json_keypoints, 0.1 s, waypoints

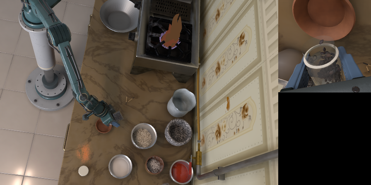R 625 -168 48, 50 26 -83, -80 50 -33, 47. Camera 757 -597 1429, -8 41 -91, 80 57 18
{"arm": {"points": [564.8, -198.9, 147.1, 651.9, -184.5, 59.2, 598.1, -151.2, 36.9]}}

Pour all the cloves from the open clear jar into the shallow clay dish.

{"arm": {"points": [557.5, -214.1, 140.0, 649.1, -188.5, 59.9, 598.3, -153.6, 39.3]}}
